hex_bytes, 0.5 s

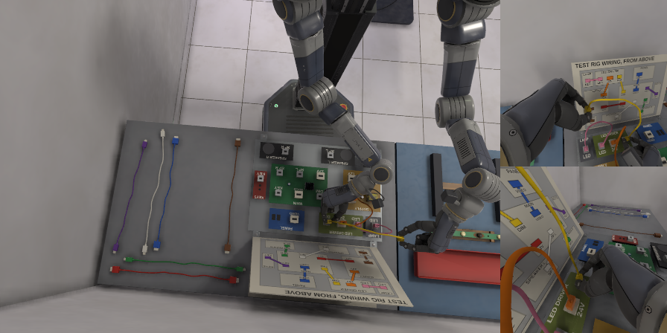R 268 1150 105, -9 79 -60, -100 -6 7, 3, tips 16 32 124, 17 56 126, 7 45 63, -10 43 56, -22 42 51. L 423 953 35, -59 81 -2, -3 0 100, 3, tips 16 -34 124, 16 -58 126, 7 -46 62, -10 -43 56, -22 -42 51. Base. Camera 1206, 1 97 24, 100 -1 0

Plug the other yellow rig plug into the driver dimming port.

7FE7F1806800800800FFF80C8377E28057D77E9800800800800800800800800800800800800800800800FFF800800800800800800800800800800800800800800800800800800
